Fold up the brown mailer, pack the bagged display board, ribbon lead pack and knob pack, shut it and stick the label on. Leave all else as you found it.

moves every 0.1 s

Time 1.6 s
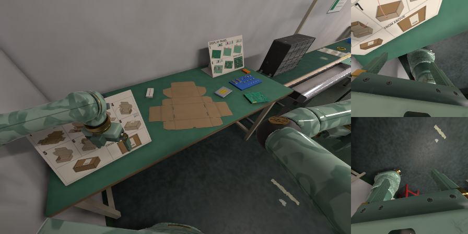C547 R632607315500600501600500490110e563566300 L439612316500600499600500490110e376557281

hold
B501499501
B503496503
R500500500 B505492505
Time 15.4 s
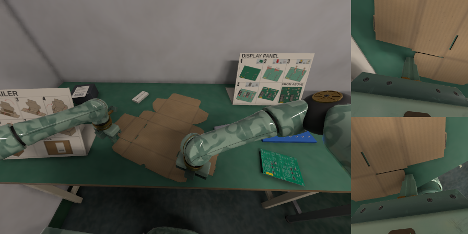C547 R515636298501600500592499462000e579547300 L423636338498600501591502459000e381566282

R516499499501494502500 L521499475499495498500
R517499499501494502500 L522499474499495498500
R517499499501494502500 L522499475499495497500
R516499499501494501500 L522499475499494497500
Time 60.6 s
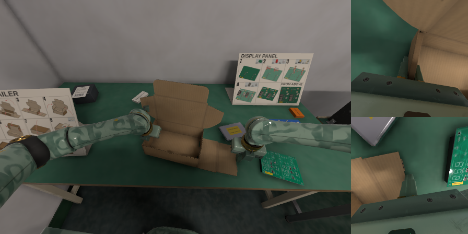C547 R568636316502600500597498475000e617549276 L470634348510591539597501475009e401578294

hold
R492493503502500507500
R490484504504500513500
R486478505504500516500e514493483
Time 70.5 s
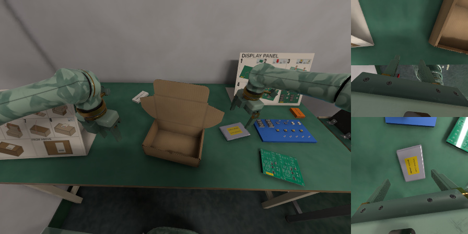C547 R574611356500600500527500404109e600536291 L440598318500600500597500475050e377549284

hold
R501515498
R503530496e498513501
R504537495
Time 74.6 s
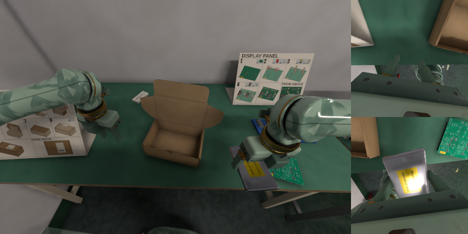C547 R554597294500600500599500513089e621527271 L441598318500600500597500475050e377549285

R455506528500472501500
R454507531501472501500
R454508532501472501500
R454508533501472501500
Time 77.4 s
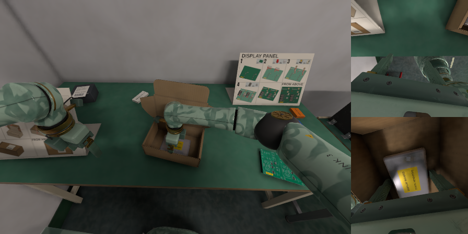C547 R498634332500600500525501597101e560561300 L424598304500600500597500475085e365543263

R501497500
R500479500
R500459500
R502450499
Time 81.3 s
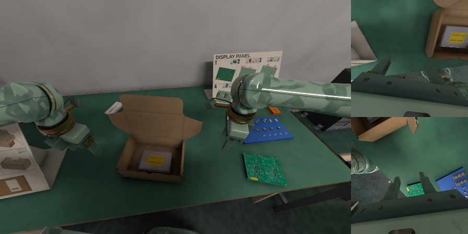C547 R543598315499600500525500597050e609537285 L424598304500600500597500475085e365543263

B519497478
B515498483
B509498489
B504499495
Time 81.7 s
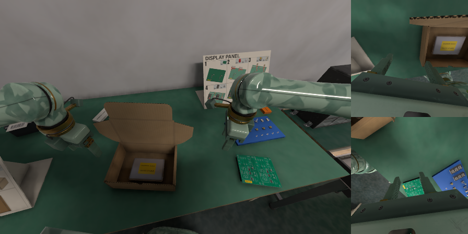C547 R543598315499600500525501597050e609537284 L424598304500600500597500475085e365543263

hold
hold
L499500500
hold
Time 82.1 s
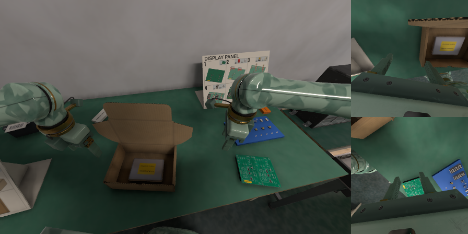C547 R543598315499600500525500597050e609537285 L424598304500600500597500475085e365543263

hold
hold
L481506510503500499500
L463511521506500498500
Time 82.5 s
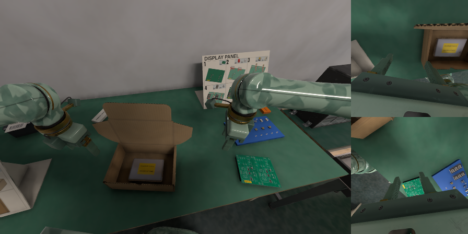C547 R543598315499600500525500597050e609537285 L419600307501600503597500475085e364543261

L455513526507501498500
L458513529508501498500
L465512535508500498500
L472509540508500499500
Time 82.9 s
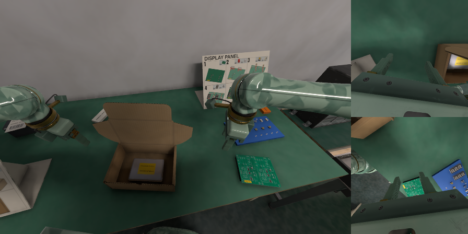C547 R543598315499600500525500597050e609537285 L403605321504599513597499474085e362540253

L480507546508501499500
L487506551509501498500
L490505554509500498500
L491505555508500498500
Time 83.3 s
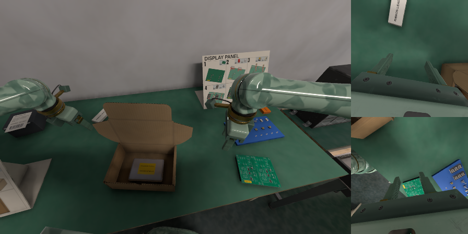C547 R543598315499600500525500597050e609537285 L397608342507597524596499473085e365545262

L492505555508500498500
L492505555509500498500e515512530
L492504555509500499500
L492504555509500499500
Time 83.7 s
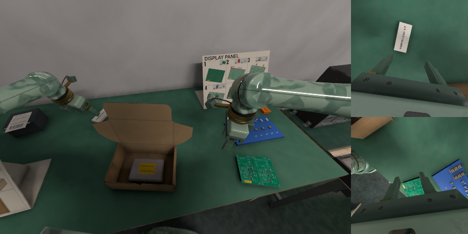C547 R543598315500600500525500597050e609537285 L393610365510594534596500473085e371551275

L492505555509500498500
L493504551508500498500
L496502532
L498500512503500501500
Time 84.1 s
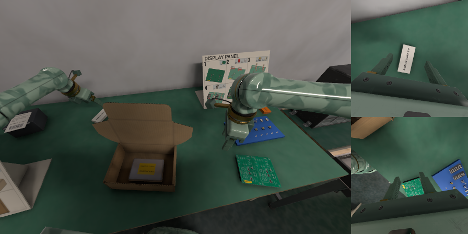C547 R543598315499600500525500597050e609537285 L391612382512590541596499472085e381556287

L499499502502500501500
hold
hold
hold
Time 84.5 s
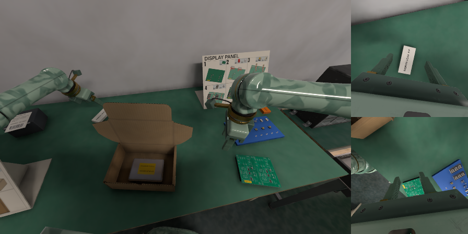C547 R543598315499600500525500597050e609537285 L391612383512590542596500472085e381556288

L500517499
L500535499500501500497
L500542499
L500538500500501500488
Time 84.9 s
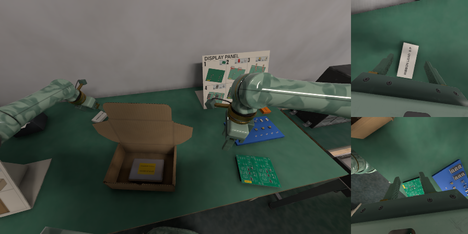C547 R543598315499600500525500597050e609537285 L391626382513590542596500471070e384561288

L500531499
L500523499
L500512499
hold
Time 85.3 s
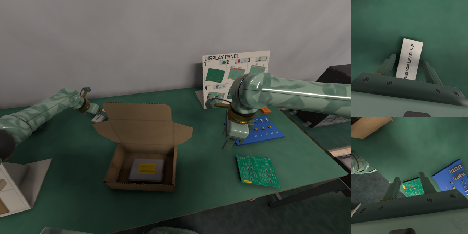C547 R543598315499600500525500597050e609537285 L391634382513590542596500471070e387566290

L500499500
L500499500500501500474
hold
hold
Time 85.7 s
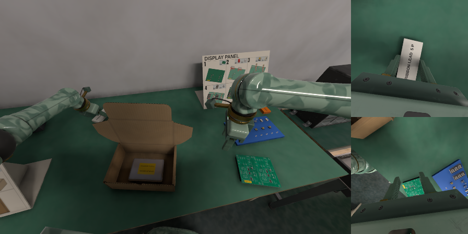C547 R543598315499600500525500597050e609537285 L391634382513590541595500470049e388566290

hold
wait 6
L500483499
L500467499
L500455499e486478495
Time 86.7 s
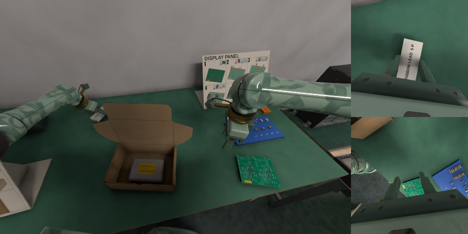C547 R543598315499600500525500597050e609537285 L391627382513590542595500470048e385563289

L501453496
L503459484499499500500
R502500500501502500507 L505469470497499501500
R513499502503511502500 L507479457495499501500
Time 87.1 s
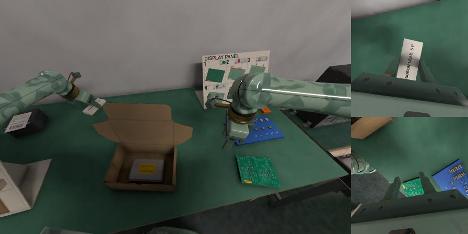C547 R543598315499600500526500597052e609537285 L392611376511591541596501471048e377554282

R525499505506521503513 L510485450494500501500
R532499506508526504500 L511488446494500501500
R533499507508527504507 L511489445494499501500
R533499507508527504500 L510489445493499501500
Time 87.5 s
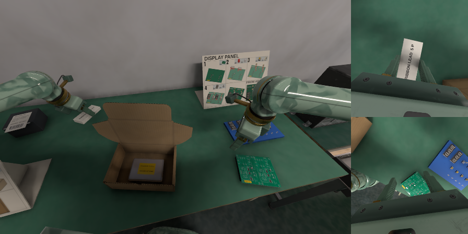C547 R555598318496599511558493582072e619538274 L396605355509594534596501472048e367548268

R533500507508527504508 L510489445493499501500
R533500507508527505500 L510489445493499501500
R531499506507525504500 L510489445494499501500
R519498504504516502500 L511489446494499501500
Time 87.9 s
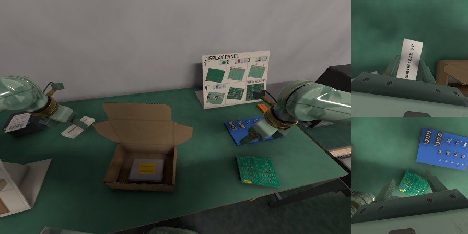C547 R569598321496597524585491552080e627539263 L401600332507596527597501474048e362540255

R507499501 L510490446493499501500
L510490446493499501500
L510490450494499501500
L506493467e500493482
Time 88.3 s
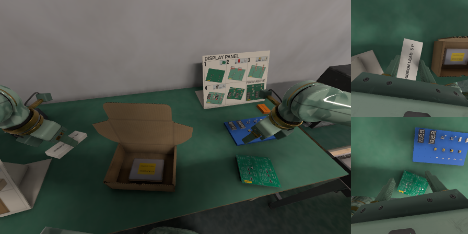C547 R571598321497597525587490548080e628539261 L405596310504598519597501476048e361533242

L502497487497500500500
L500500498
hold
hold
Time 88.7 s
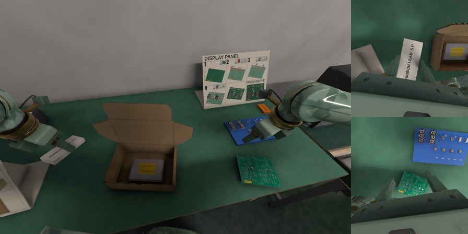C547 R571598321497597525587490548080e628539261 L406595306504599516597500476048e361533240

hold
hold
B500499501
B500495508
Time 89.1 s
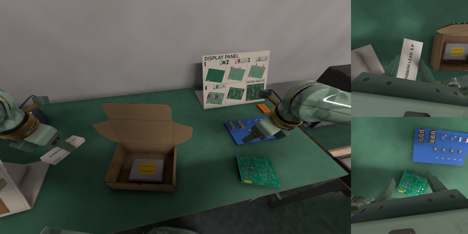C547 R571598321497597525587490548080e628539261 L406595307504599517597500476048e361533240

B498487521
B497477536
B497468550
B497461561
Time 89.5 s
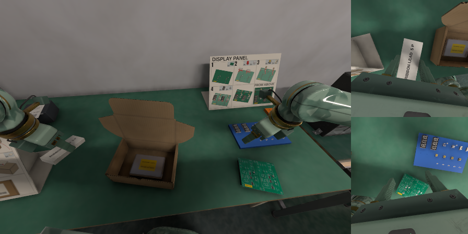C547 R571598321497597525587490548080e628539262 L406595307504599517597500476048e361533241

B497456569
B497453573
B496453573
B496456569
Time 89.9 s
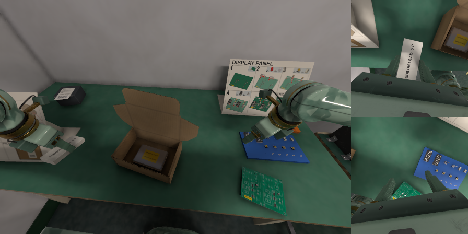C547 R571598321497597525587490548080e628539262 L406595307504599517597500476048e360533240

B497461562
B497468551
B497476538
B498485523
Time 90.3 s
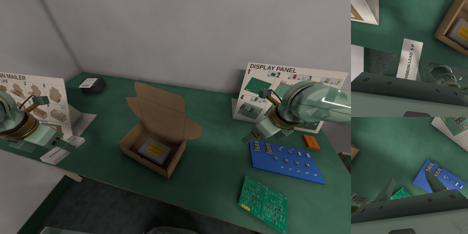C547 R570598321497597525587490548080e628539262 L406595307504599517597500476048e360533240

hold
hold
hold
hold
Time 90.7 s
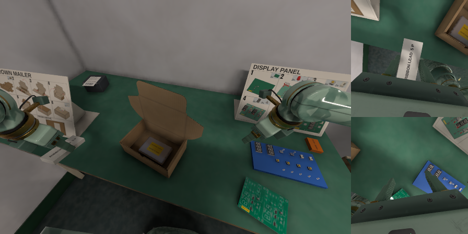C547 R571598321497597525587490548080e628539261 L406595307504599516597500476048e361533240

hold
R523503503502505501500 L521501504502502499500
R545506507503511502500 L542504510504504498500
R557508508504514502500 L553505512505505498500
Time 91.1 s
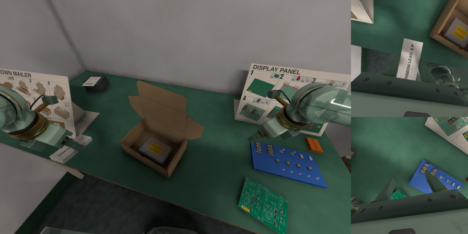C547 R580599323498596527591491541080e631540255 L415596309506598519596500473048e361536247

R557508508504514502500 L553504512506505498500
R555508508504513502500 L552504511506506498500
R555507508504513502500 L552504511505506497500
R556507508504514502500 L552504511505505497500
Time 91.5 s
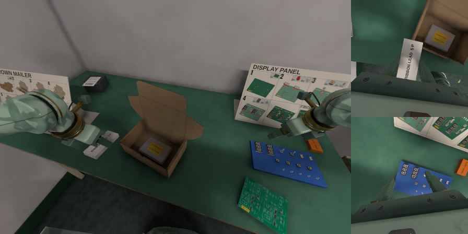C547 R603602326500595533597492522080e635541244 L437598314510596526594499465048e367547267

R556508508504514502500 L552504511505505498500e528521547
R555507508505513501500 L552504511505505498500
R555507508505513501500 L551504511506505497500
R556507508504514502500 L551504511506505497500
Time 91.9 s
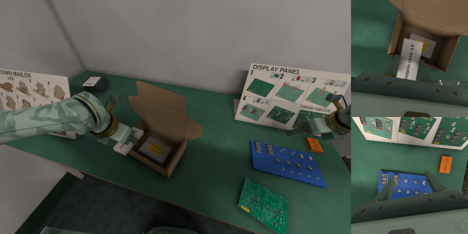C547 R627606330505592538600494502080e636542239 L459600319515594532591500459048e380556286

R555507507504514502500 L551504511505505497500
R554507508504513501500 L552503511505506498500
R554508508504513501500e498501509 L548503510505505498500
R554507508505513502500 L530502506503503498500
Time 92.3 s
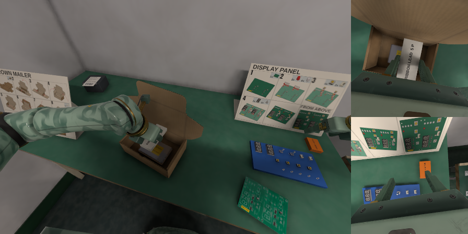C547 R650610333509591541598498482080e635543241 L480602324520591537588501452048e398562300

R551505507505513501500
R531503504503508500500
R511501502501503500500
hold
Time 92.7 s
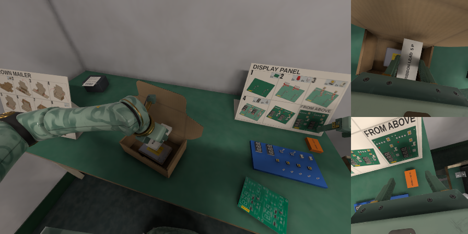C547 R665611335513589544595501470080e634545245 L483602325521590538587500451048e400563301

hold
hold
hold
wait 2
R499499501
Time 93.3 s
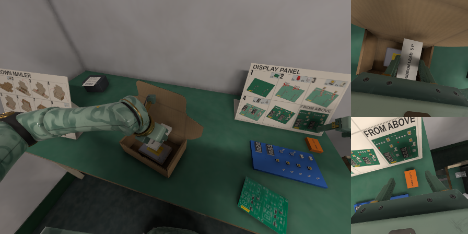C547 R665611336513589544595501470080e634545245 L483603324521590538587500451048e400563301

L499500499
hold
hold
hold
R499517498 L500517499
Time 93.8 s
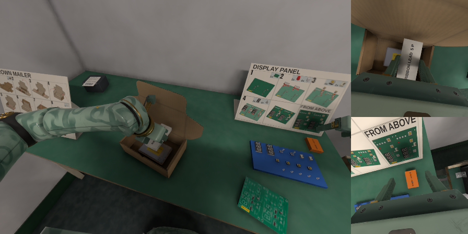C547 R665611336513589544595501470080e634545245 L482603324521590538587500451048e399563300

R498535497500500500497 L499534499
R498543497 L499541499501501500500
R499539498500500500488 L498539499
R499531498 L498534499
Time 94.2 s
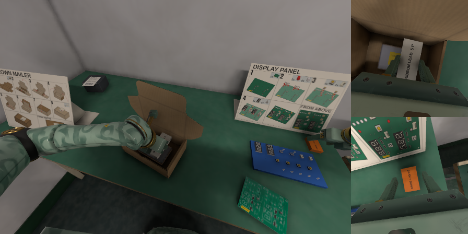C547 R664627335513589543595501470065e632551249 L482618324521590538587501450048e399572295

R499523498500500500474 L499528499
R500512499 L500522499
R500506499 L500516499500500500513
L500509500
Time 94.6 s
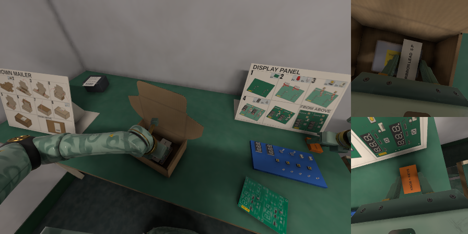C547 R664632335513589544595501470043e632553251 L482628324521590538587501450057e399578293

R500506499500500500495
hold
L501496500
L501482500
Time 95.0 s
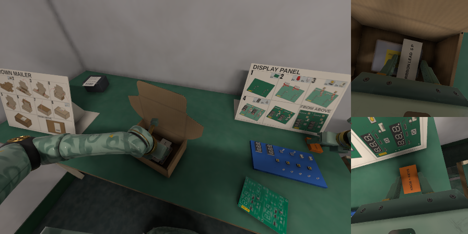C547 R664632335513588545595501470043e632553250 L482629324521590538587501450061e399578292

L501467501
L501460501
L501459500
L501459500
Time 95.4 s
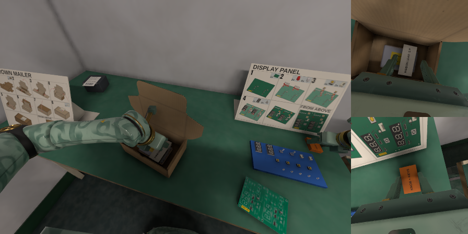C547 R664632335513588545595501470043e632553250 L482611324522590538587500450061e399571297

L501462500
L501476500
L501491500
hold
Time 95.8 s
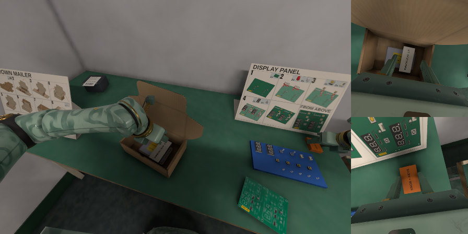C547 R664632335513588545595501470043e632553250 L482603324522590538587500450061e399564300

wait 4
L502500501
hold
hold
hold
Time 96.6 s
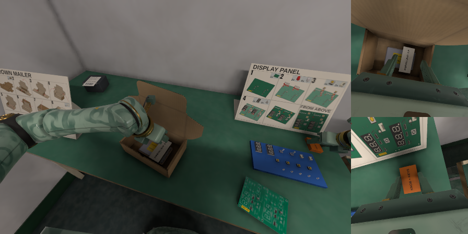C547 R664632335513588545595501470043e632553250 L482603324521590538587500450061e400564300

R500490499 L479498504496500502497
R499473499 L458497508493500504500
R497455500499499500500 L447496509491500505500
R494451498e506478487 L446496509491500505497
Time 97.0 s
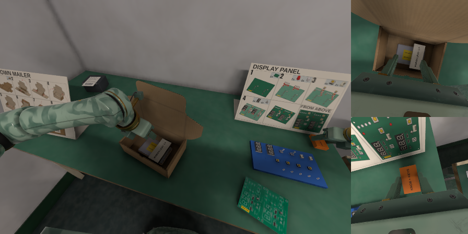C547 R663622335513589544596501470043e633549246 L468602326517594530587500450058e389559294

R483460495497497500500 L448496510491500506500
R469473492495494500500 L448496509491500506500
R456484489494492500500 L448496509491500506500
R448490487493491501500 L447496509491500506496
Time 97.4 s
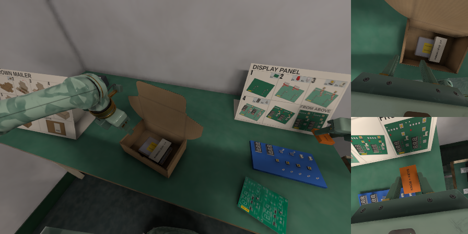C547 R652610332511591539597498477043e635543240 L446600330510598518586500450055e378553285

R445493486492490501500 L448496509491500506500
R445493486491490501500 L448496509491500505500
R444493486491490500500 L448495509491500506500
R444494485492489500500 L451495509492500506500
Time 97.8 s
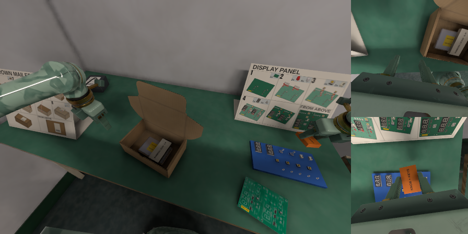C547 R629607326506595530600497491043e636542239 L423598334503600504586500449051e373548279

R444494485492489501500 L469498505495500504500
R444494485491490501500 L489499501
R445493485491490501500e496496519
R445493485492490500500e495496521 L501500500
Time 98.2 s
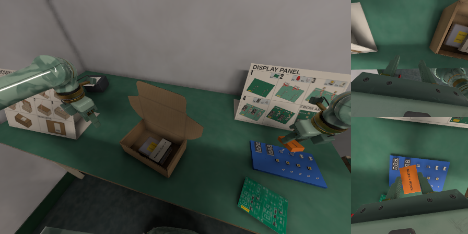C547 R606604320502598519600497507043e635541244 L415597335500600500586500449051e372547278

R444493485492490500500e493497525
R444493485491490501500e490495530
R444493485492490501500
R444494486493489500500
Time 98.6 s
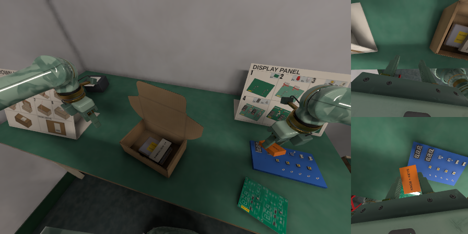C547 R586602314500600510598498520043e631539255 L416598336500600500586500449051e372547278

R445496487495489501500
R445497488497489501500
R444498488499488502500
R444499490500488502500
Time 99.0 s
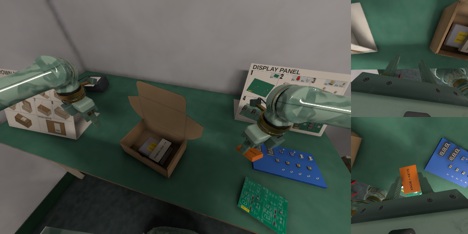C547 R562601309499600504594500535043e623538270 L416598336500600500586500449051e372547278

R444500491502487503500
R444501491503487503500
R444502492504487503500
R444502493504487504500
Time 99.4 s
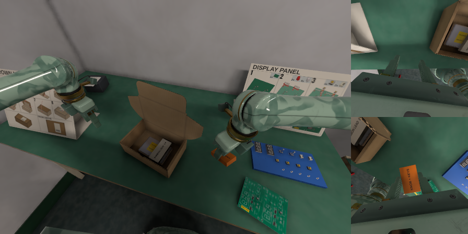C547 R536601305495600507584501554043e609539285 L416598336500600500586500449051e372547278

R444501494504487504500
R445501496505488504500
R446501502505489505500
R448501508505489505500
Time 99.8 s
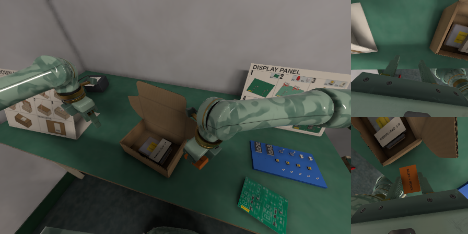C547 R513602304488599511573501568043e591541296 L416598336500600500586500449051e373547278

R450501516505489506500
R451501523506490507500
R453500529506492508500
R454500533506492508500e471521504
